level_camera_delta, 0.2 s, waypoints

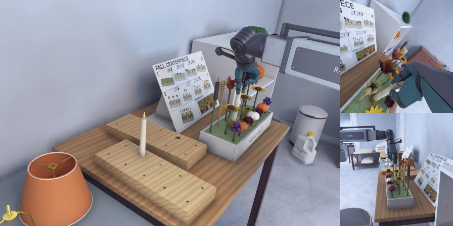R 298 352 1005, 0 100 1, 55 -1 83, 10, tips 15 35 122, 23 61 123, 6 59 123, -8 30 74, -18 32 66. Base. Camera 579, 4 42 90, 100 -9 0

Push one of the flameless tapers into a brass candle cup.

R500500500500500500497t500502499i500500500m500499499r500500499l500500501 B500500500
